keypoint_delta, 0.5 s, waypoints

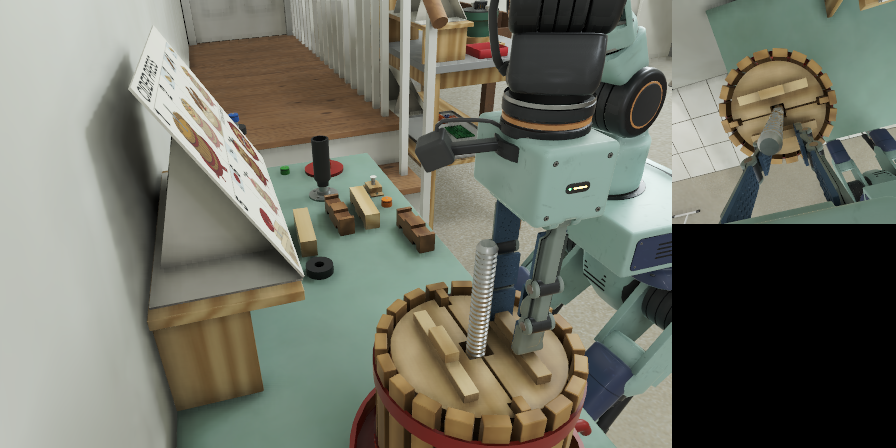R 148 317 367, 0 100 0, -24 0 97, 36. Base. Camera 1317, -3 50 87, 100 5 0

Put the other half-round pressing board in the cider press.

R500500500505500479495500521
